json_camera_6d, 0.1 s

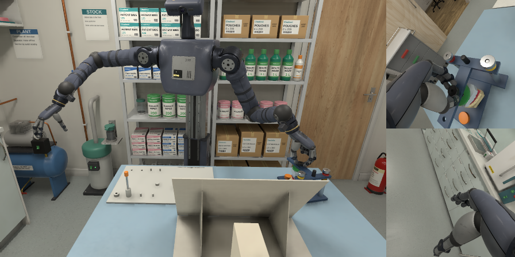R -680 19 1108, -1 93 36, -70 25 -67, 96, tips 15 -12 123, 21 106 124, 4 106 125, -13 107 122, -28 104 102. L 453 142 966, -1 93 38, -88 -19 44, 19, tips 15 -30 124, 24 -64 125, 6 -64 125, -10 -40 65, -21 -39 59. Base. Camera 615, 1 -93 -37
{"right": {"position": [-0.680, 0.019, 1.108], "rotation": [0.714, 0.263, -0.648, -0.700, 0.253, -0.668], "gripper": 0.096, "thumb": [0.015, -0.012, 0.123], "index": [0.021, 0.106, 0.124], "middle": [0.004, 0.106, 0.125], "ring": [-0.013, 0.107, 0.122], "little": [-0.028, 0.104, 0.102]}, "left": {"position": [0.453, 0.142, 0.966], "rotation": [-0.476, 0.327, -0.816, -0.879, -0.190, 0.437], "gripper": 0.019, "thumb": [0.015, -0.030, 0.124], "index": [0.024, -0.064, 0.125], "middle": [0.006, -0.064, 0.125], "ring": [-0.010, -0.040, 0.065], "little": [-0.021, -0.039, 0.059]}, "base": [0.000, 0.000, 0.000]}

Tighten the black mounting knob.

{"right": {"position": [-0.680, 0.019, 1.108], "rotation": [0.714, 0.263, -0.648, -0.700, 0.253, -0.668], "gripper": 0.096, "thumb": [0.015, -0.012, 0.123], "index": [0.021, 0.106, 0.124], "middle": [0.004, 0.106, 0.125], "ring": [-0.013, 0.107, 0.122], "little": [-0.028, 0.104, 0.102]}, "left": {"position": [0.455, 0.139, 0.964], "rotation": [-0.495, 0.323, -0.807, -0.869, -0.197, 0.454], "gripper": 0.003, "thumb": [0.018, -0.048, 0.119], "index": [0.022, -0.055, 0.122], "middle": [0.006, -0.057, 0.122], "ring": [-0.010, -0.040, 0.063], "little": [-0.021, -0.039, 0.057]}, "base": [0.000, 0.000, -0.001]}
